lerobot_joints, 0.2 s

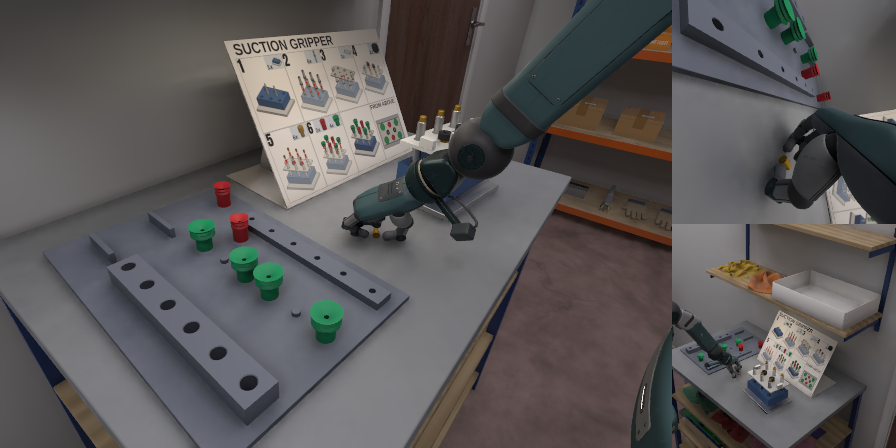R joints -9 17 131 -11 -36, 542 68 -1, 24 -32 -91, 80 61 0, 11, tips 17 28 106, 18 65 108, 6 43 70. Torso joints 480. Base. Camera 224 507 365, 57 -62 -54, -71 -70 5
{"j1.pos": -8.9, "j2.pos": 16.9, "j3.pos": 131.2, "j4.pos": -11.2, "j5.pos": -36.5, "grip.pos": 11, "thumb_x.pos": 17.4, "thumb_y.pos": 28.4, "thumb_z.pos": 106.2, "index_x.pos": 17.8, "index_y.pos": 65.0, "index_z.pos": 107.5, "middle_x.pos": 6.4, "middle_y.pos": 43.0, "middle_z.pos": 70.1, "t1.pos": 480.0, "forward.pos": 0.0, "left.pos": 0.0, "turn_left.pos": 0.0}

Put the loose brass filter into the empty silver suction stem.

{"j1.pos": -8.9, "j2.pos": 16.8, "j3.pos": 131.2, "j4.pos": -11.1, "j5.pos": -36.5, "grip.pos": 11, "thumb_x.pos": 17.3, "thumb_y.pos": 29.0, "thumb_z.pos": 106.0, "index_x.pos": 17.6, "index_y.pos": 65.3, "index_z.pos": 107.1, "middle_x.pos": 6.4, "middle_y.pos": 43.7, "middle_z.pos": 73.3, "t1.pos": 480.0, "forward.pos": 0.0, "left.pos": 0.0, "turn_left.pos": 0.0}
